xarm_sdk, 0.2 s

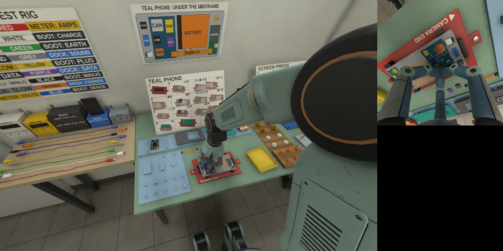R 354 15 826, -1 1 -100, 87 50 0, 1, tips 0 -7 133, 8 5 133, -8 5 133. Base. Head -14 46. Camera 62 190 1396, 68 -17 -72, -25 -97 0
arm.set_servo_cartesian([353.6, 15.5, 826.1, -179.8, -0.6, 119.8])
arm.set_gripper_position(6)
arm.move_thumb(0.0, -7.4, 133.1)
arm.move_index(7.7, 4.8, 133.0)
arm.move_middle(-7.7, 4.7, 132.8)
base.move(0.0, 0.0, 0.0)
head.move(-14.2, 45.7)

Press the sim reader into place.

arm.set_servo_cartesian([353.6, 15.5, 817.1, -179.8, -0.6, 119.8])
arm.set_gripper_position(2)
arm.move_thumb(0.0, -6.4, 132.1)
arm.move_index(6.7, 3.8, 132.0)
arm.move_middle(-6.7, 3.7, 131.8)
head.move(-14.3, 45.7)
